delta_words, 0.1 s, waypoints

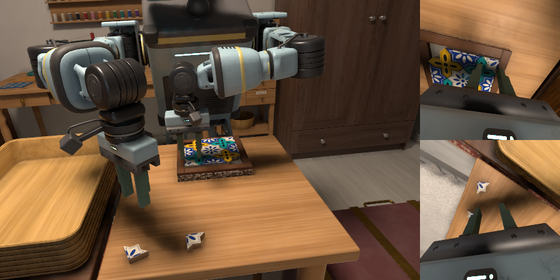R -152 314 435, -2 100 0, -76 -1 65, 40. L -70 370 693, 1 100 1, -100 1 -9, 34. Base. Camera 432, -2 43 90, 100 5 0

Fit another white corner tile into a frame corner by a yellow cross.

R right 2 down 42 near 29 cw 13 L right 47 up 21 near 23 tipleft 1 B500500500
